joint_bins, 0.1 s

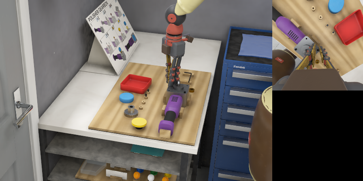R joints 13 10 32 98 1 40 -59, 538 -115 96, 0 1 -100, 72 -70 0, 16. Torso joints 258. Base. Camera 385 1549 943, 15 -87 -48, -98 -19 2

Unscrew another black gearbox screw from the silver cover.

128 128 128 127 128 128 169 28 128 128 128 128
